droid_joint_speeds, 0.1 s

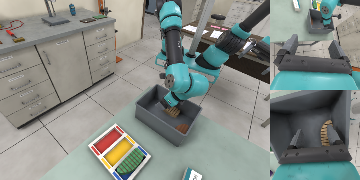R joints -20 63 67 138 -80 140, 654 7 880, -9 -47 -88, -99 17 1, 68. L joints 11 -1 128 74 23 80, 461 274 1101, 74 -45 -51, -40 -89 22, 94. Camera 1118 84 1360, -66 -33 -68, -50 87 6

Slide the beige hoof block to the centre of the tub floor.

[0.02, 0.10, -0.01, -0.02, 0.07, 0.04, 0.27, 0.00, 0.00, 0.00, 0.00, 0.00, 0.00, 0.00]
